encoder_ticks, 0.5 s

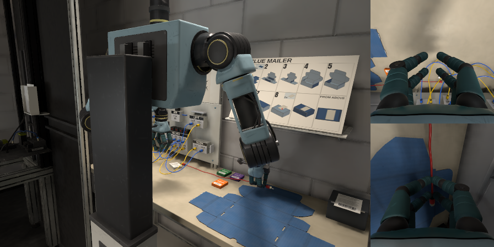R joints 5 22 -32 85 5 -54 35, 490 -200 44, 48 -1 -88, 88 -1 48, 0, tips 19 -7 129, 19 5 129, -19 8 130, -19 -9 130. L joints -26 21 -14 138 12 -107 -65, 253 202 177, 0 0 -100, 0 100 0, 15, tips 19 16 131, 19 -16 131, -19 -15 131, -19 16 131. Torso joints 933. Base. Camera -478 -556 520, 75 63 -21, 64 -76 2
2109,2296,1688,3010,2111,1438,2443,0,19,-7,129,19,5,129,-19,8,130,-19,-9,130,1749,2283,1886,3620,2182,833,1314,15,19,16,131,19,-16,131,-19,-15,131,-19,16,131,933,0,0,2048

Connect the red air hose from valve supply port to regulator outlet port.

2109,2295,1688,3010,2110,1437,2444,0,19,-4,128,19,0,127,-19,-1,126,-19,0,126,1748,2283,1887,3620,2183,834,1313,15,19,15,131,19,-16,131,-19,-15,131,-19,16,131,933,0,-17,2049
